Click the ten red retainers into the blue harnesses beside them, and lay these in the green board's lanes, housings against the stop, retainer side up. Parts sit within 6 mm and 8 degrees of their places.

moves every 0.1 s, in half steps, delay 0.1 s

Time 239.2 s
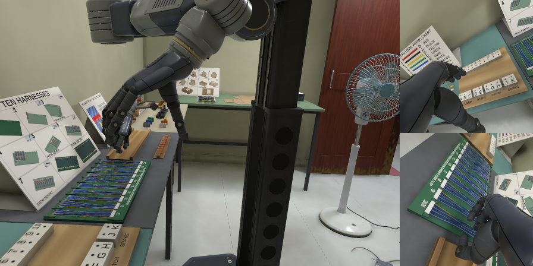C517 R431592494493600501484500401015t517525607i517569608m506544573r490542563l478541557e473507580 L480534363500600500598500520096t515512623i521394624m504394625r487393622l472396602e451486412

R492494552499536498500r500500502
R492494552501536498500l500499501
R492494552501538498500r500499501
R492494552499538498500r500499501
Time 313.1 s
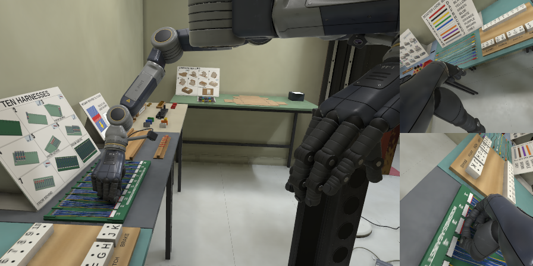C517 R446602421499600500498500400000t517540607i519552609m506543574r490540566l478539559e473496493 L542534325500600500594500533096t515512623i521394624m504394625r487393622l472396602e507487370

R516500502t501506496i501493496m500500497r500500497l501500497
R521498499m500500497
R525498499m500500497r500500497l501500497
R528500497i502493495m500500497r500500497l500500498
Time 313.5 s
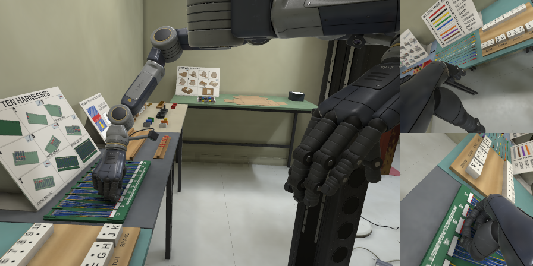C517 R446602421498600500497500400000t517541606i519552609m507543571r490540563l479539556e473495494 L542534325500600500594500533096t515512623i521394624m504394625r487393622l472396602e507487370

R528500497499498496500m500500497r500500497l500500498
R526500497m500500497r500500497l500500498
R517502498m500500497r500500497l500501498
R509504498m500500497l500501498
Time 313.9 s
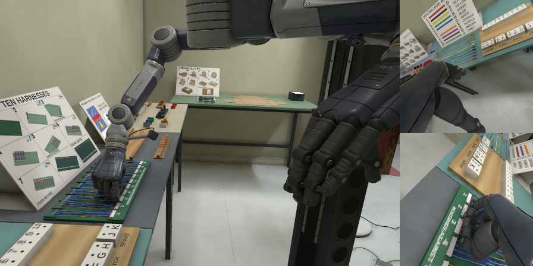C517 R446602421499600500497500400000t517541606i522551608m507543567r491540559l479540553e473495494 L542534325500600500594500533096t515512623i521394624m504394625r487393622l472396602e507487370

R504502499t501503498i498496497m500500497r499501497l500501498
R502498501t500500499i497498499m500501498r499501499l500501499
R496498501i498499499m500501500r499502500l500501501
R487498501m500500502r500501502l500500502
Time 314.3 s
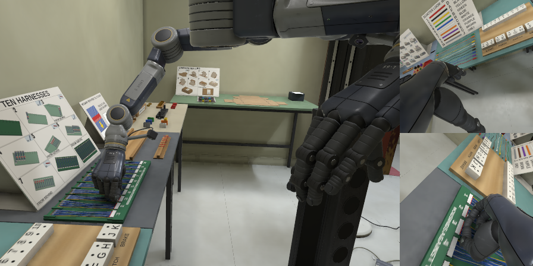C517 R445602421500600500498500400000t517540605i519551608m507544564r490541557l478541552e473496493 L543534325500600500594500534096t515512623i521394624m504394625r487393622l472396602e507487370

R492498500t501501500m500500503r500501502
Ri501498499r500500502l501499502
hold
Rt500501499m500500501
